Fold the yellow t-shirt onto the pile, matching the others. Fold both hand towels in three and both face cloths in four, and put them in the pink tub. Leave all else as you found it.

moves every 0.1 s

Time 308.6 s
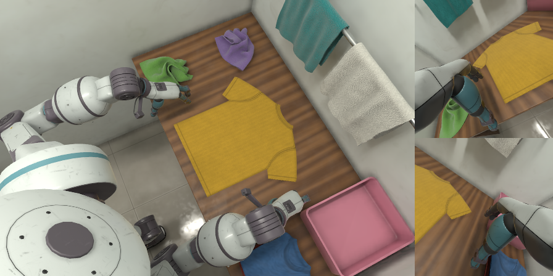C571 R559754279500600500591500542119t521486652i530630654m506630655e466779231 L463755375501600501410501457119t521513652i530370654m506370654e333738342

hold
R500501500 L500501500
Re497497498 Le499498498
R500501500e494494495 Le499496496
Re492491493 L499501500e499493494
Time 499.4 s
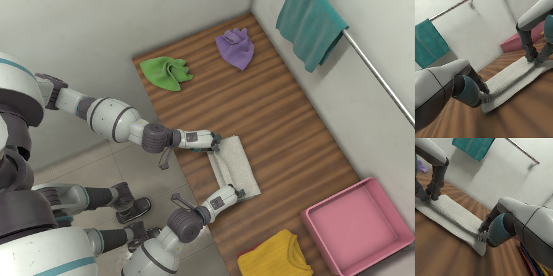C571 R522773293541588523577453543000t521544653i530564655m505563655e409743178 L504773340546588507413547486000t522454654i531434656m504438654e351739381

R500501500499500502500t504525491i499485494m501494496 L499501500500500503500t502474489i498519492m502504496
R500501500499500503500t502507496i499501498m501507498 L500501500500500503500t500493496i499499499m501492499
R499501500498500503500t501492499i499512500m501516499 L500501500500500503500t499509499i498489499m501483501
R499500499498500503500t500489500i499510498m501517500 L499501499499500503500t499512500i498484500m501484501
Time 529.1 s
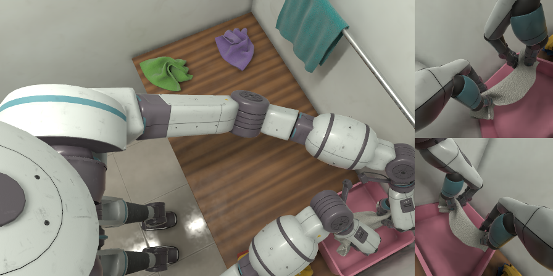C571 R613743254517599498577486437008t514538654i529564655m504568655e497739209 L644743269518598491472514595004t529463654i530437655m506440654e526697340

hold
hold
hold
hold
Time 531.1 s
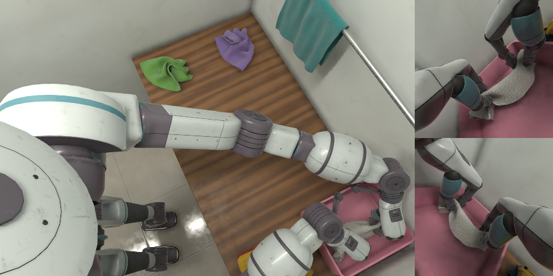C571 R615763248519598495576482437008t515538654i529564655m506568656e497739195 L646763263518597487476518595004t529463654i530437655m506440654e528699325

R498516503502500502500e497501501 L499515503502500501500
R497515506503500503500 L498514507504500502500
R496514507503499504500 L498513507505500502500
R496512507503499504500 L497512507505499502500
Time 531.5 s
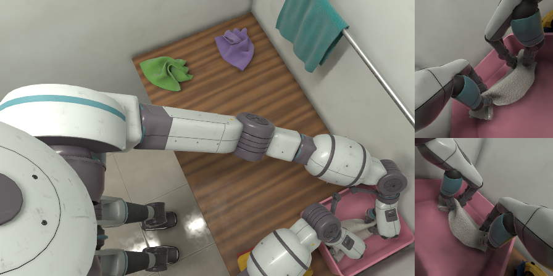C571 R615770249516599498576486437008t515538654i529563655m506568656e496740196 L645770264515598490476513596004t529463654i530437655m506440654e529698323

R496511506503500504500 L497512506504499501500
R496510506503500504500e502500501 L498510506504500501500
R496510505503500504500e505498496 L498509506505501501500
R497509505503499504500e506497495 L498508506505501501500
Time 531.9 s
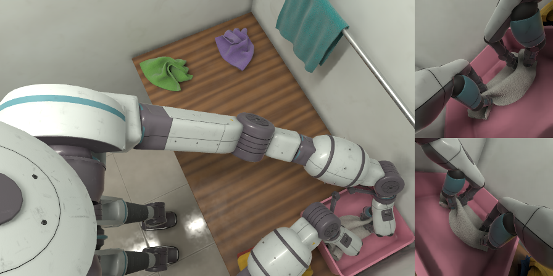C571 R613774253511599503577493437008t515538654i529563655m506568656e496739197 L644774267513599497475506597004t529463654i530437655m506440654e529698323

R497509504503499504500e505497495 L498509506505501501500
R497508503e503498497 L499509506
R498507502501500502500
hold
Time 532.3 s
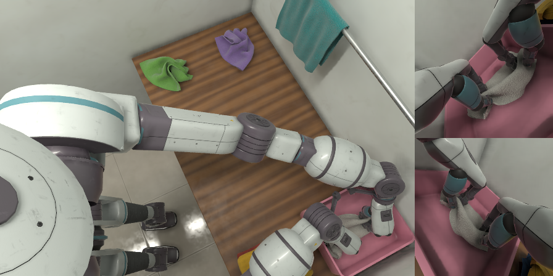C571 R613775254508600505578497437008t515537654i529563655m506568655e498738196 L643775268513599500476503597004t529464654i530437655m506441654e529697322

hold
R499506500 L501507503
hold
Rt510538487i499477490m500486494 Lt497463487i498523490m500509495
Rt508523493i500492496m500498497 L501506503t495477493i499508496m499496499
R499505500t506494500i500520502m500513500 Lt493505499i500480502m499475503
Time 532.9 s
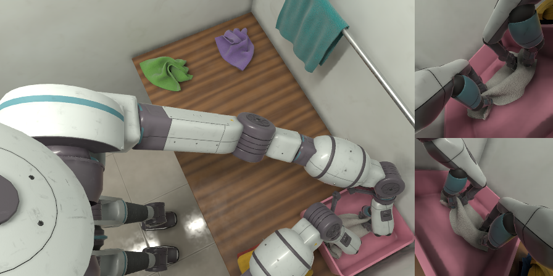C571 R612775254508600505578497437008t515537654i530563655m506568655e498738196 L643775268512599501476503597005t529464655i530437655m505440654e529697322

Rt506476499i500535501m500537500 L501505503t493523499i500463501m500462502
Rt506471500i500538499m500534500 L501504502t493529499i500466499m501460500
R502502500t503475499i500531496m500529499 Lt496528498i499473497m502471496
Rt501490499i499521495m500520498 Lt498512499i500476495m503480496
